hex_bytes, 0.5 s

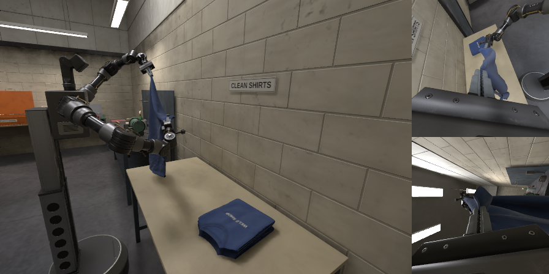R -250 191 1243, -23 -47 86, 10 86 50, 3. L -424 -111 1514, 48 64 -60, -85 50 -15, 4. Base. Camera 722, 0 24 97, 100 -2 0

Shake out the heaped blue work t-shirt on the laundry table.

96D56782E6C87ED3C5FFF6F47E976A8F689B546F3C800800800
